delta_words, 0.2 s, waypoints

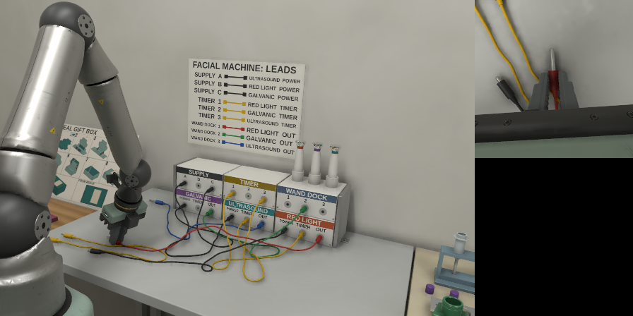R -308 491 987, -31 92 24, 62 0 78, 13. Base. Camera 509, 1 25 97, 100 -4 0

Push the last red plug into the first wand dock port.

R right 2 up 1 tipright 1 close 12 B500500500
